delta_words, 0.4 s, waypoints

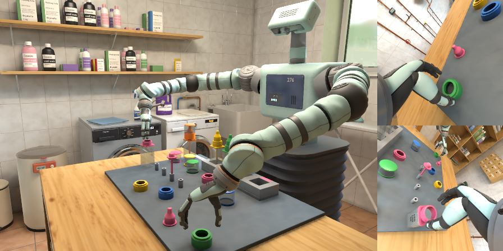R -178 269 1149, 0 100 0, 1 0 -100, 54, tips 12 6 105, 18 72 105, 3 73 105. L 33 359 603, 0 100 0, 100 0 1, 65, tips 12 -1 104, 18 -78 106, 3 -78 105. Base. Camera 1284, 0 19 98, 100 0 0

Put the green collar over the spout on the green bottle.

R right 1 down 23 away 2 ccw 1 close 3t500503500i500497500m500497500 L down 27 near 1 tipaway 0 close 3t500497500i500501500m501503500 B500500500
